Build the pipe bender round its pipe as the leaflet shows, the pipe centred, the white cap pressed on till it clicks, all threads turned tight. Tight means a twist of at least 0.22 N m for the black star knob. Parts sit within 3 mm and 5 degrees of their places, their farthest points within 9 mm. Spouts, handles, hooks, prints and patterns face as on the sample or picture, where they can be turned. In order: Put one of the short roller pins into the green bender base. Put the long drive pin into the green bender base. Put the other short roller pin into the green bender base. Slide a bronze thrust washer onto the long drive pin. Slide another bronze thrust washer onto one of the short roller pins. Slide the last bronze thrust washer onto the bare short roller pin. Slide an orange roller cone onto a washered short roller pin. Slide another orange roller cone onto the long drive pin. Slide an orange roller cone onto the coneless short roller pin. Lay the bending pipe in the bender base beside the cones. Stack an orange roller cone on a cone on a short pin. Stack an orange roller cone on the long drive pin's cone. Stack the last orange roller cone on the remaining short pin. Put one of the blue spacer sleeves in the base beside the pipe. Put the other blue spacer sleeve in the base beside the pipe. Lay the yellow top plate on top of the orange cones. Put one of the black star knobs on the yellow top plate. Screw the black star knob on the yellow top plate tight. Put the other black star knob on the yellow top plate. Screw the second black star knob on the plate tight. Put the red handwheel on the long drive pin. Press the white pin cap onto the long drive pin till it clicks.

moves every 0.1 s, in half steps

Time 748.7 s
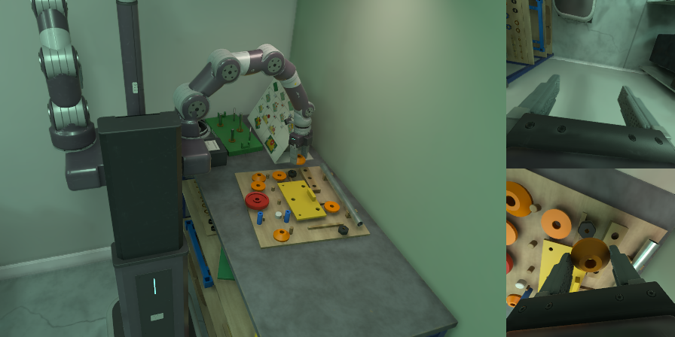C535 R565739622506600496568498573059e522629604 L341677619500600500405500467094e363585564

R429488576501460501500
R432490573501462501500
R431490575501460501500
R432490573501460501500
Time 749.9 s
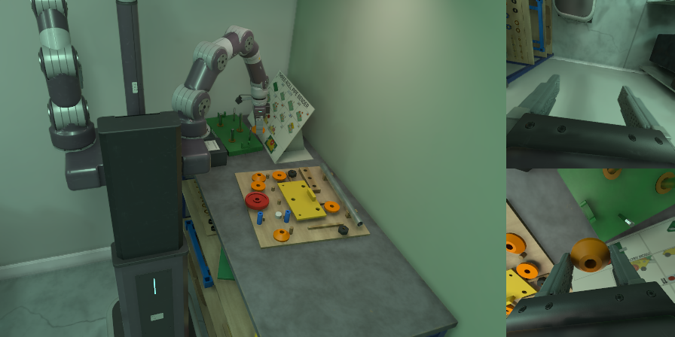C535 R523733668507600502491499600059e496623629 L341677619500600500405500467094e363585564

R428488578500460500500
R426488576501462499500
R425486581501462499500
R424488579501462499500
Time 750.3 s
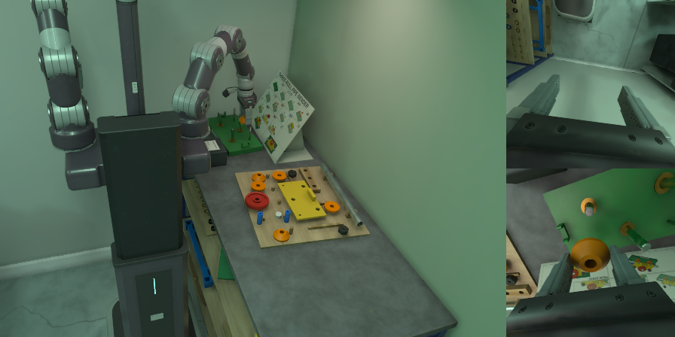C535 R508731684508600504464499593059e486625636 L341677619500600500405500467094e363585564

R421490582501462499500
R421496582501462499500
R422502581501464499500
R425512578501466499500
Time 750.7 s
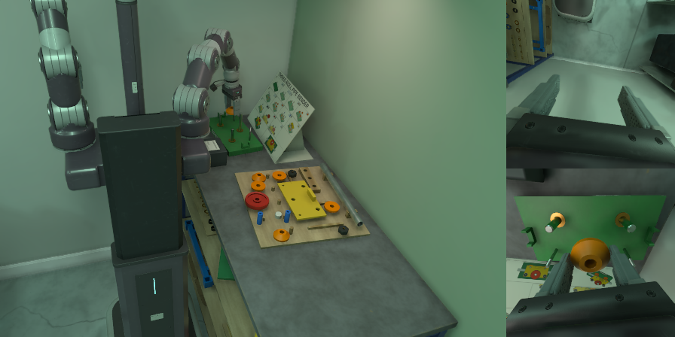C535 R492730701508600505440500580059e476632644 L341677619500600500405500467094e363585564

R431522572503470500500
R449532554503478500500
R467536532501486501500
R484524513
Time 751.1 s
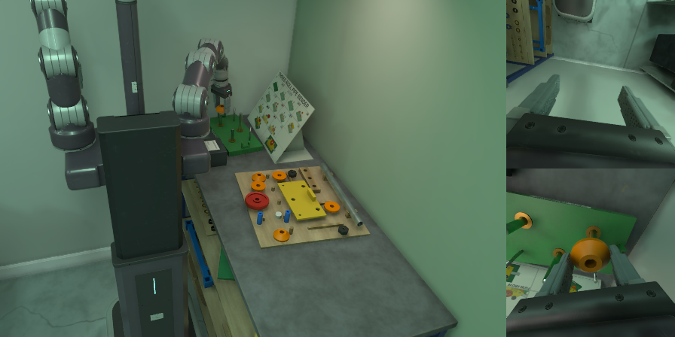C535 R480736713507600507428500569059e470644650 L340677619500600500405500467094e363585564

R494508503
R500498497501500499500
R500498497
hold
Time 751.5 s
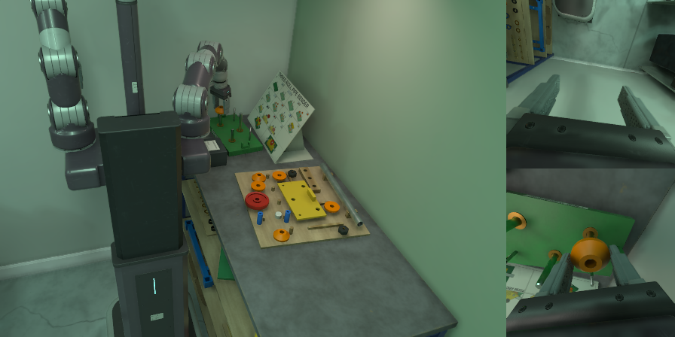C535 R480738714507599507427500569059e470646650 L341677619500600500405500467094e363585564

hold
R499506496
R499514496501500501500
R499516496
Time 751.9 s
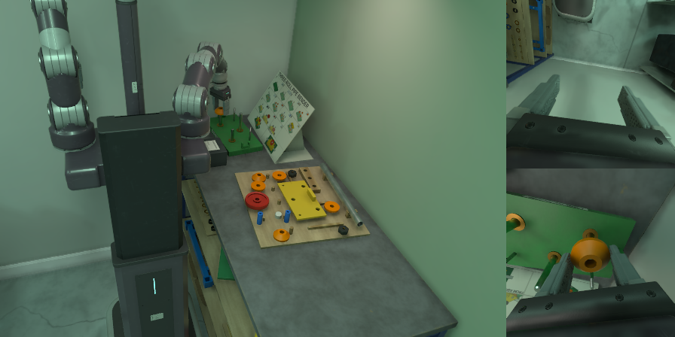C535 R480740714507599507427500569059e470647650 L341677619500600500405500467094e363585564

R499512499
R500514497
R500520497
R500534497
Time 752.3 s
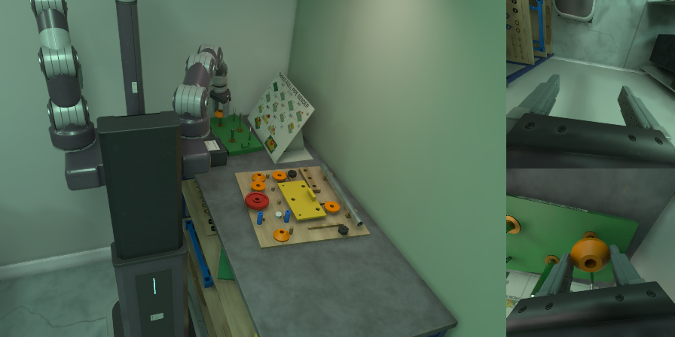C535 R480743714507599508427499569059e470650651 L341677619500600500405500467094e363585564

R499546496
R497550497
R499546499
R499532499
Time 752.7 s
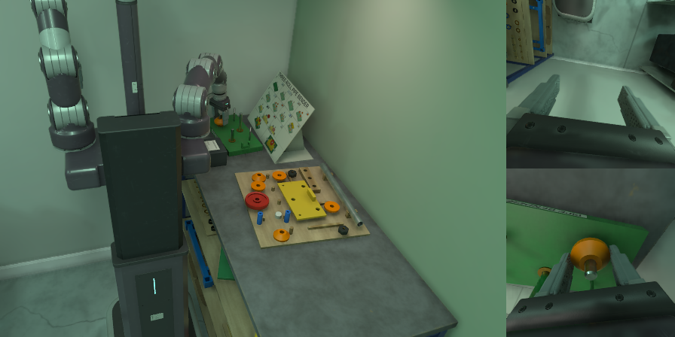C535 R479754714507600507427500569059e470659652 L341677619500600500405500467094e363585564

R500516497
R499504496
hold
hold
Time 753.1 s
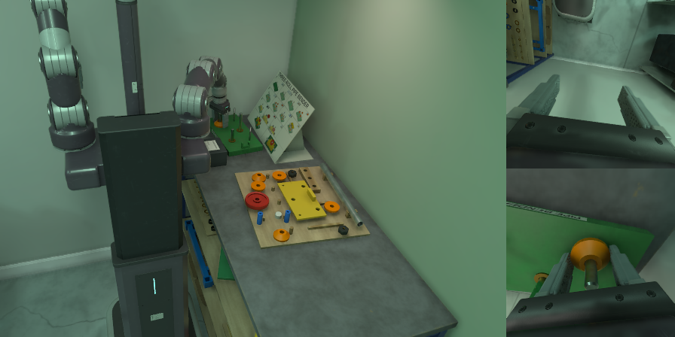C535 R480756714507599508427499569059e470661652 L341677619500600500405500467094e363585564

hold
R500498497500500500510
R500498497500500500508
hold
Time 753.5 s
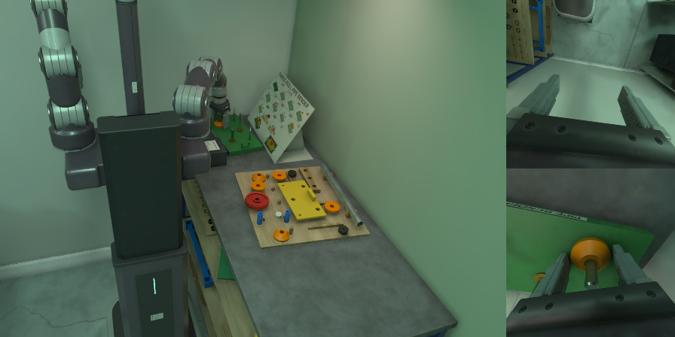C535 R480756714507599508427499569068e470661652 L341677619500600500405500467094e363585564

hold
R499480499
R499452499
R500422497500500500503
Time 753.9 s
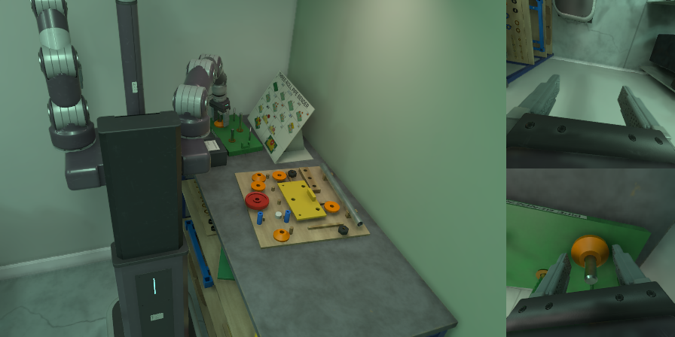C535 R480752714507599508427499569067e470657652 L341677619500600500405500467094e363585564

R500404494
R500408483503504506500
R501428462508512514500
R510452442513522518500
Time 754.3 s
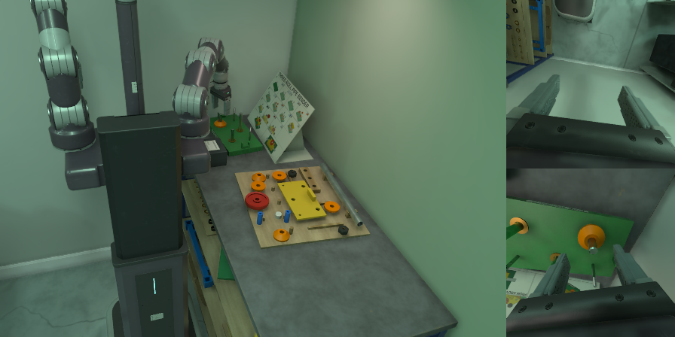C535 R480736710503599511430494571070e471639648 L340677619500600500405500467094e363585564

R524468431516528518500
R537480427514534514500
R548490427513538510500
R558498425508540506500
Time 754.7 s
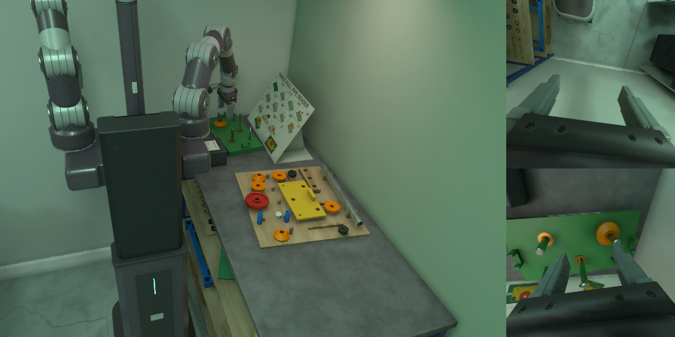C535 R487731696496597522449479583070e478625638 L341677619500600500405500467094e363585564

R567504422507540501500
R568506421504540499500
R569506414501540496500
R569506411499540496500
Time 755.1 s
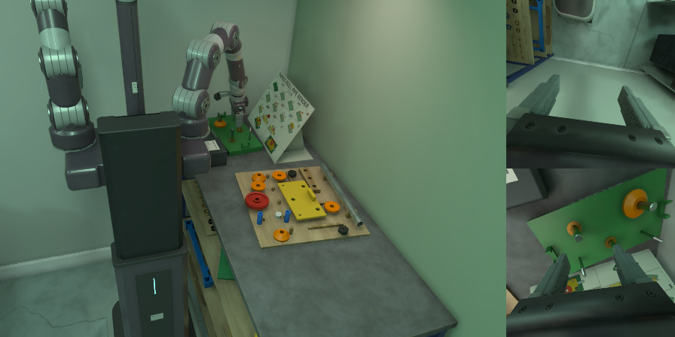C535 R501733680503596526475475594070e485620630 L341677619500600500405500467094e363585564

R568508407496540496500
R567510405494540494500
R561508405494540494500
R558508402493540496500
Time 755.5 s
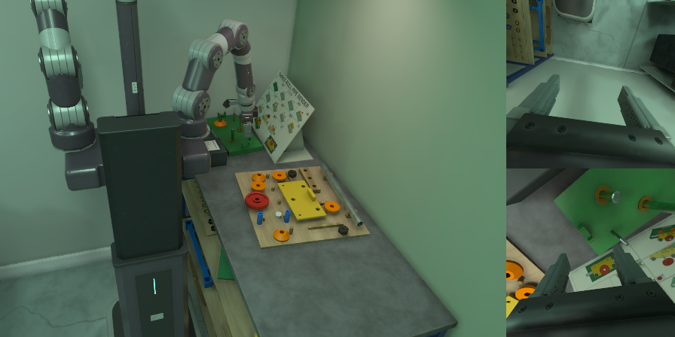C535 R515735662513597521502478598070e493617624 L341677619500600500405500467094e363585564

R557508398490538496500
R557506398489540494500
R552506397489542497500
R545506398490540499500
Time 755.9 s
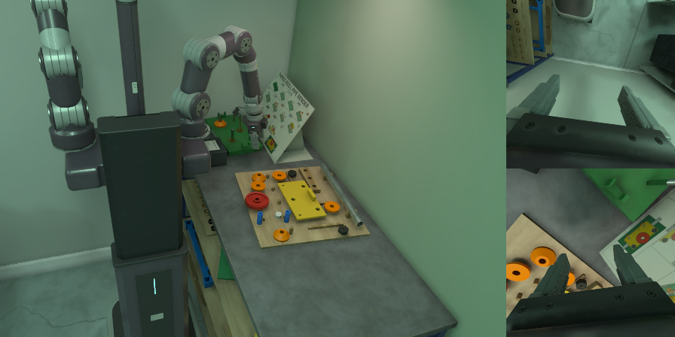C535 R525737644518598513525483595070e495619612 L341677619500600500405500467094e363585564

R541506400490540499500
R540504401490540499500
R535504402489540500500
R530504405489540500500
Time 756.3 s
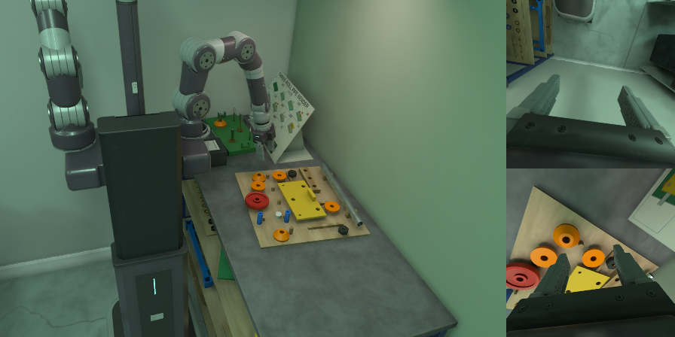C535 R534739621519598500554489583070e498621602 L341677619500600500405500467094e363585564

R528504404490542499500
R526504407493542499500e516510462
R526504407493542499500e520508463
R524504411492540500500
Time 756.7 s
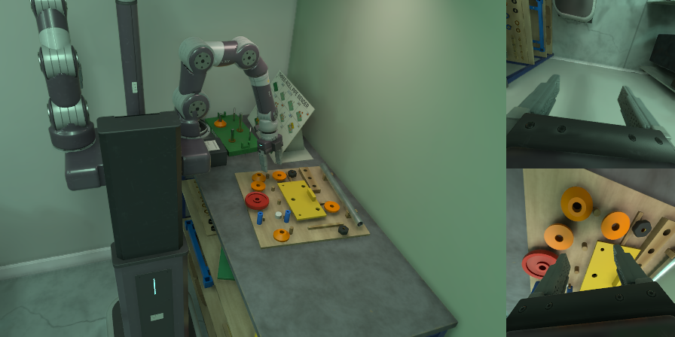C535 R539740602517598490577493564070e502622594 L341677619500600500405500467094e363585564

R524502411490540499500
R524502411492540497500
R523502410492540497500
R521502408490540496500
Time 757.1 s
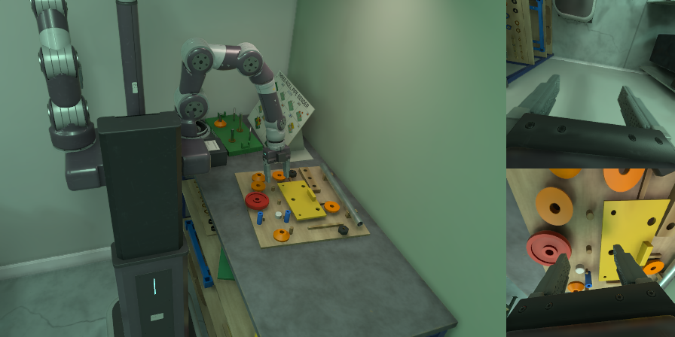C535 R544741584513597481592495540070e505624586 L341677619500600500405500467094e363585564

R521500408489540497500
R520500407489540497500
R518500405487540496500
R516500405486540497500
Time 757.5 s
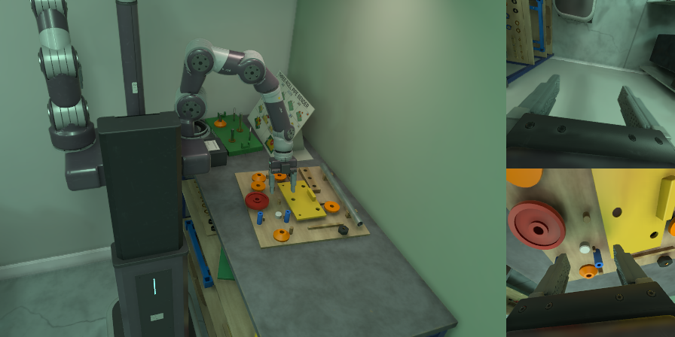C535 R548742565508596472599495512070e508628578 L341677619500600500405500467094e363585564

R511502404484538499500
R506504404483538500500
R502506405483538503500
R497510409484538504500
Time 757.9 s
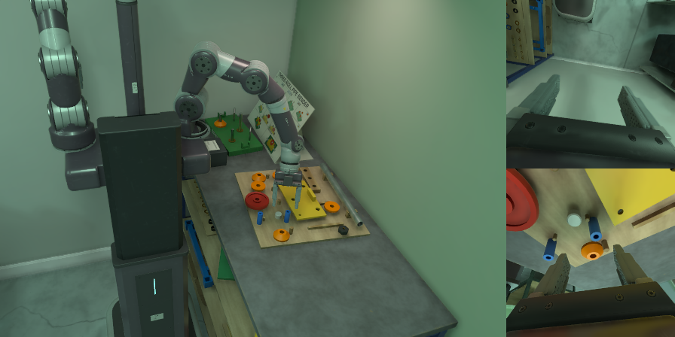C535 R549743548500593463599496489070e512633570 L341677619500600500405500467094e363585564

R492518415483536506500
R487524428484530507500
R486532449490522507500
R489530469494516506500
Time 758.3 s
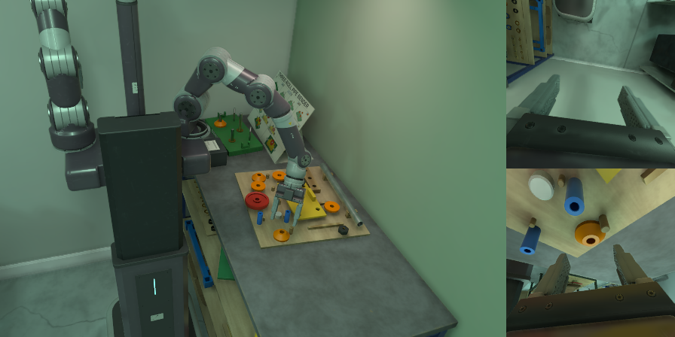C535 R547749531484589456593499464070e517642563 L341677619500600500405500467094e363585564

R494516486
hold
hold
hold
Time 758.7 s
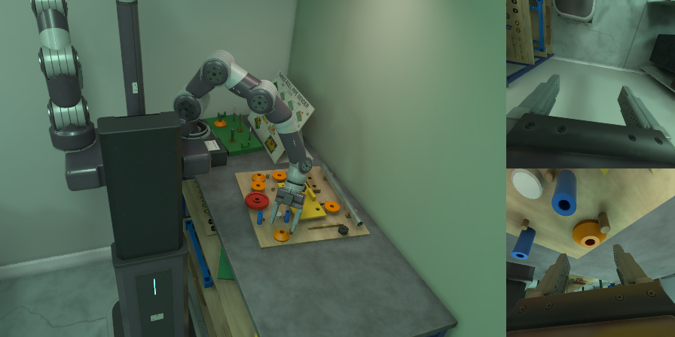C535 R547751529481588456592500461070e518644562 L341677619500600500405500467094e363585564

R497498500
hold
R497502497
R499506496
R499512493499500499500
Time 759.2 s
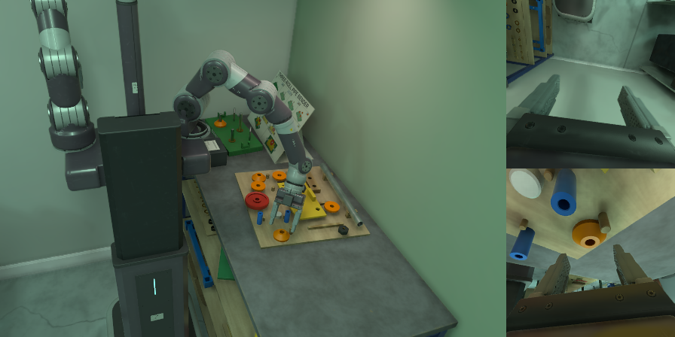C535 R546752529481588456592500461070e518645562 L341677619500600500405500467094e363585564

R499516496
R497528497
R499538499
R497534500
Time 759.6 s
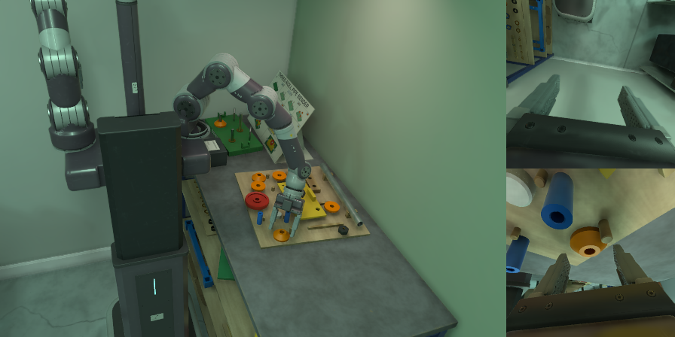C535 R547756528482588455592499461070e520650562 L341677619500600500405500467094e363585564

R499522501
R499510501
hold
hold
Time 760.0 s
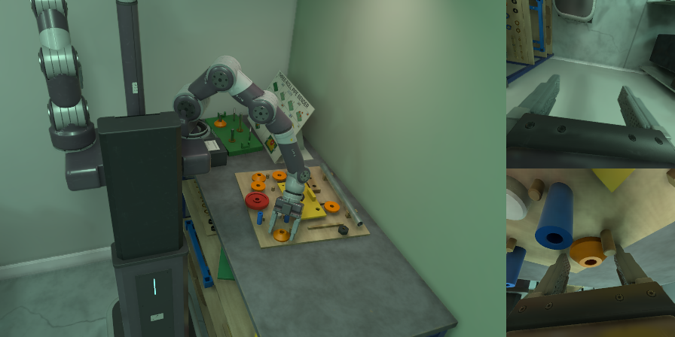C535 R547761528482588455592499461070e520653562 L341677619500600500405500467094e363585564

R497498500501500499460
R497498500501500499460
R499498499500500500460
R499498499500500500490
